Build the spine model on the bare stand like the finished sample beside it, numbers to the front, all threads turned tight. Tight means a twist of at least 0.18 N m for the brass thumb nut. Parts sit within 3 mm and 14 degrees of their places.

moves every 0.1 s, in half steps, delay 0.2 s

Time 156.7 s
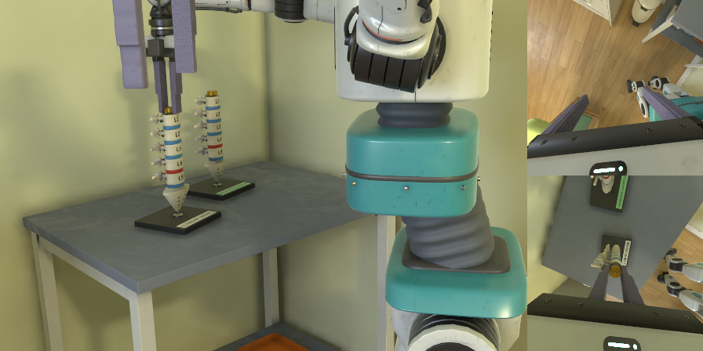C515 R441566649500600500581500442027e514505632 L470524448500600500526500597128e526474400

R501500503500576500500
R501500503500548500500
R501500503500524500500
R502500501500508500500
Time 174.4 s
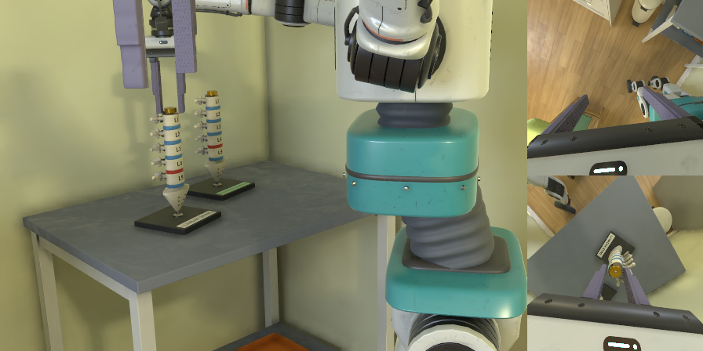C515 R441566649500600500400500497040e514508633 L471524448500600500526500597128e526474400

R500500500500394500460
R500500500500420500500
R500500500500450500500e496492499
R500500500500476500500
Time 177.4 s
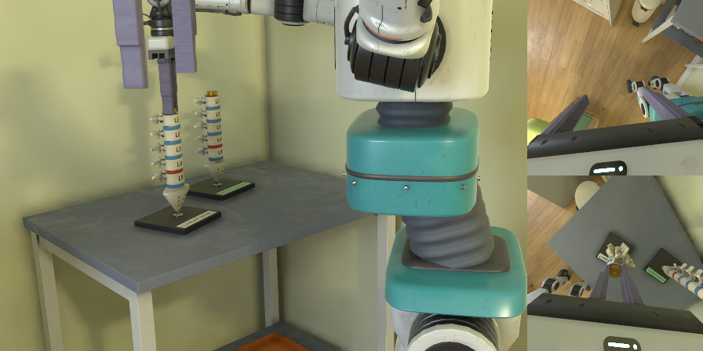C515 R441567649500600500516500599025e514507633 L471524448500600500526500597128e526474400

R501500503500542500500
R501500503500544500500
R501500503500544500500
R501500503500542500500
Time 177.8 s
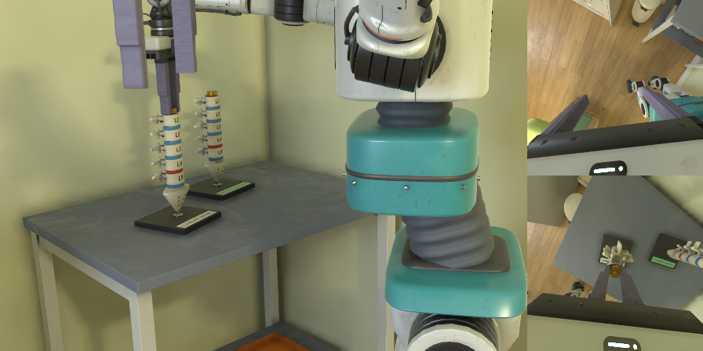C515 R441567649500600500545500589025e514507633 L471524448500600500526500597128e526474400

R501500503500542500500
R501500503500544500500e503490499
R501500503500544500500
R501500503500542500500
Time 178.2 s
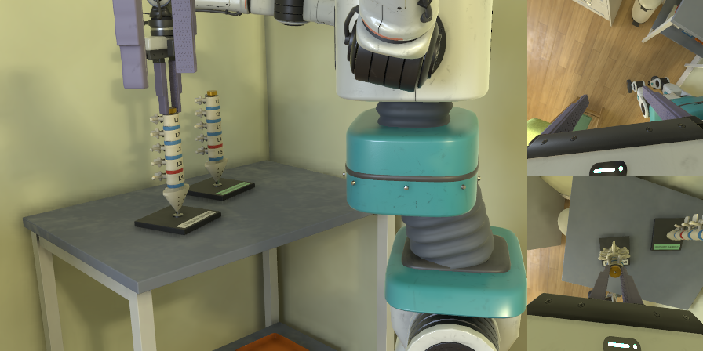C515 R441567649500600500570500571025e514507633 L471524448500600500526500597128e526474400

R501500503500542500500
R501500503500544500500
R501500503500544500500
R501500503500542500500
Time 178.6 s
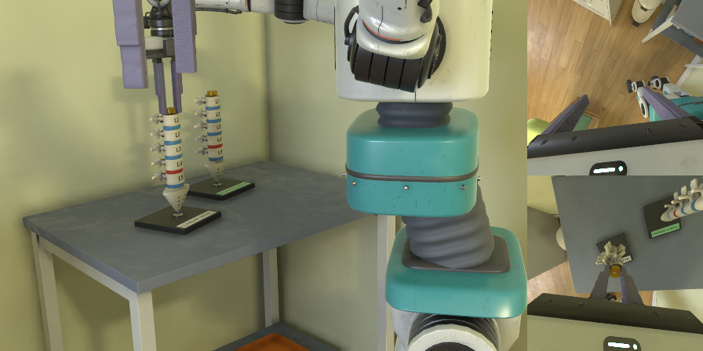C515 R441567649500600500589500546025e514506632 L471524448500600500526500597128e526474400

R501500503500542500500
R501500503500542500500
R501500503500542500500
R501500503500544500500
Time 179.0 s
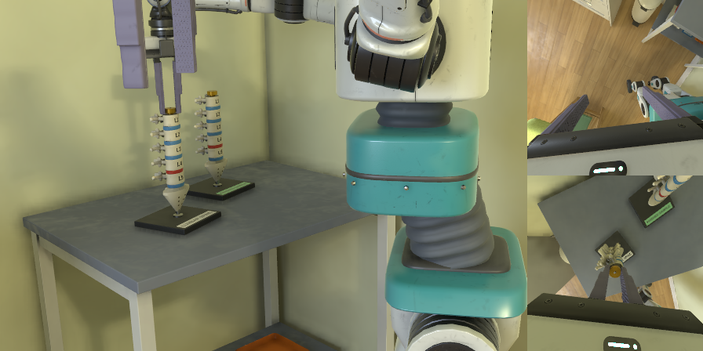C515 R441567649500600500599500517025e514506632 L471524448500600500526500597128e526474400

R500500500500494500500
hold
hold
hold
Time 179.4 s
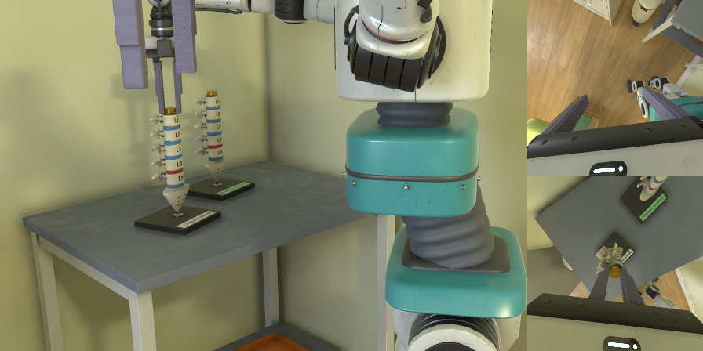C515 R441567649500600500600500509026e514506633 L471524448500600500526500597128e526474400

hold
R501500498500516500500
R501500498500530500500
R500500500500526500500
R500500500
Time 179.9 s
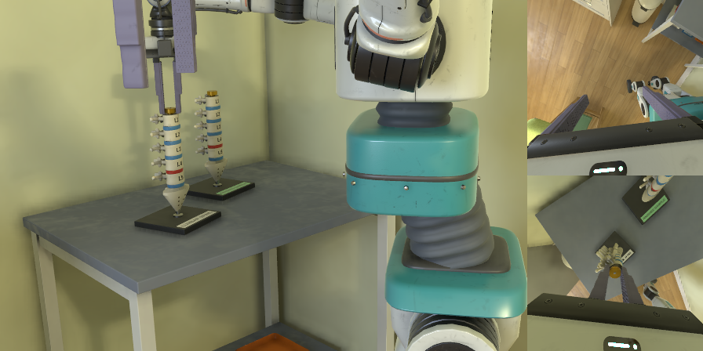C515 R441567649500600500600500506026e514506633 L471524448500600500526500597128e526474400

hold
hold
R500500500500502500534
hold
hold
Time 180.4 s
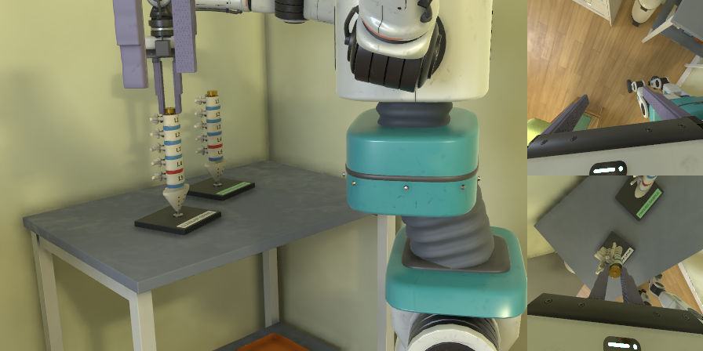C515 R441567649500600500600500496026e514506633 L471524448500600500526500597128e526474400

hold
hold
hold
R500490500
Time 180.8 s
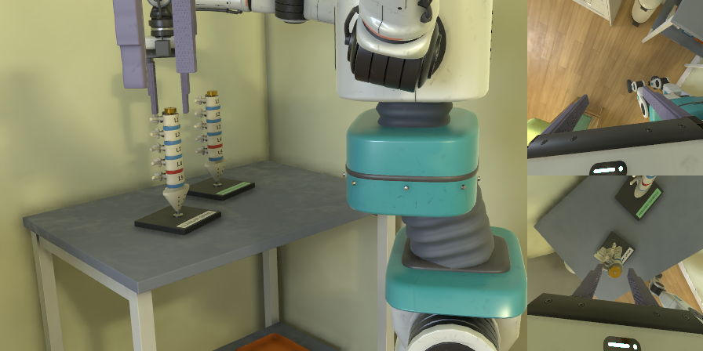C515 R441567649500600500600500496060e514506633 L471524448500600500526500597128e526474400

R500472500
R495456485500492500500
R490448461500474500500
R482450432500458500500
